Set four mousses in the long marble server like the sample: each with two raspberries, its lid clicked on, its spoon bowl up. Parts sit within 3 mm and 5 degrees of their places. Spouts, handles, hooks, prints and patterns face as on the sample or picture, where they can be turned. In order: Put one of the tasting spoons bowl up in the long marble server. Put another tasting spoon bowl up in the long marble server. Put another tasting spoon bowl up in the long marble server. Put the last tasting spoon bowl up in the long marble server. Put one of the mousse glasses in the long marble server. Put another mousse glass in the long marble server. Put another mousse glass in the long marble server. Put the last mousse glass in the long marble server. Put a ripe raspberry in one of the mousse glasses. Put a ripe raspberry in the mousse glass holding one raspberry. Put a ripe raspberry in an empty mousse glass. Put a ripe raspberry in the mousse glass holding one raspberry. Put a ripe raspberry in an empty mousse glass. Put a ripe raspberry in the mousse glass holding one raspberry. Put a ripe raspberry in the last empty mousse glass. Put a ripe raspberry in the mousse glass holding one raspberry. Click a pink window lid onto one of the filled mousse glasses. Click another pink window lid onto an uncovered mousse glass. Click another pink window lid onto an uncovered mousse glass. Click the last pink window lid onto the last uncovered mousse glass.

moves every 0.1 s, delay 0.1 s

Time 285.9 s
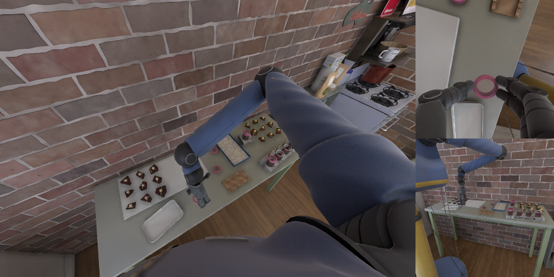C549 R485697320500600501566501425043t500467676i515531677m485535678e561570388

R551475515499500499500e573468492
R552488520e576473486
R549496522e576482482
R547498524e576488475
R547499523e575492470
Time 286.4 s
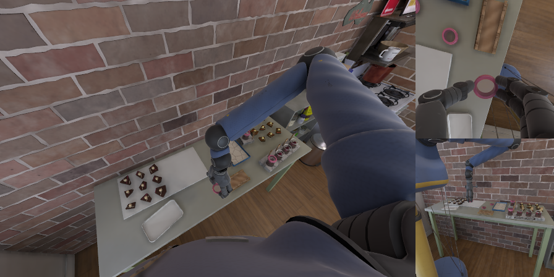C549 R514683329500600500566500425043t500467676i515531677m485535678e597555383

R547499523e574494466
R549499523
R550499524e569494456
R551499525
R552499526e561494449
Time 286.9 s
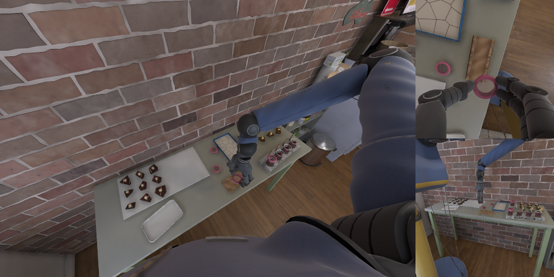C549 R538682342500600500566500425043t500467676i515531677m485535678e636550363

R554499527e555495448
R555498527e549496449
R553499525e544502449
R554497528
R554499526
